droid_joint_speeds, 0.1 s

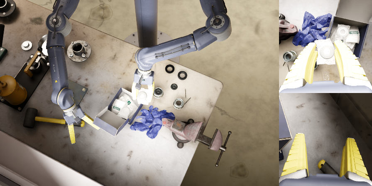R joints 76 20 -91 36 -77 41 -47, 919 -194 60, 57 43 -69, 60 -80 0, 110. L joints 89 23 -108 97 -149 77 62, 707 64 92, 54 -4 -84, -8 -100 -1, 53. Camera 1216 181 1541, -34 -9 -93, -12 99 -5

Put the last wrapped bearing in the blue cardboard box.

[0.00, 0.00, 0.00, 0.00, 0.00, 0.00, 0.00, 0.00, -0.09, -0.27, 0.12, -0.46, 0.38, -0.47, -0.67, 0.71]
